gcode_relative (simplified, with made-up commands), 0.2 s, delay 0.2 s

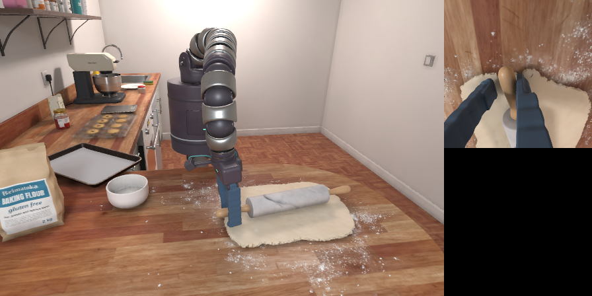R 709 42 29, -1 10 -100, -99 -16 -1, 40. Camera 1379 -75 530, -91 13 -40, 14 99 1

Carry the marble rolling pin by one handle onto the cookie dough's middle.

G91 G1 X-1.6 Y-2.3 Z24.1
